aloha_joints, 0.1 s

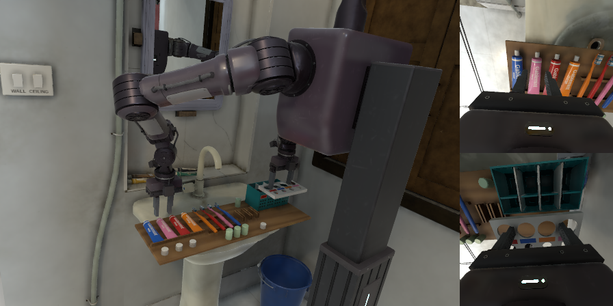R joints 83 47 -121 115 -57 -20 -26, 350 -189 133, 1 1 -100, -2 -100 -1, 89. L joints 61 51 -96 87 -60 -16 -58, 435 279 74, 0 0 -100, -2 -100 0, 36. Torso joints 830. Base. Camera -432 693 623, 75 -58 -31, -58 -81 11
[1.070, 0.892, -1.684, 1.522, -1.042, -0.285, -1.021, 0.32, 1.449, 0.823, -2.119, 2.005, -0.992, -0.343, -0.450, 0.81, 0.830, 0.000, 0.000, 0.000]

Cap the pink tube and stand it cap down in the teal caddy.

[1.070, 0.894, -1.684, 1.522, -1.040, -0.285, -1.022, 0.32, 1.478, 0.844, -2.112, 1.927, -0.948, -0.295, -0.536, 0.72, 0.830, 0.000, 0.000, 0.000]
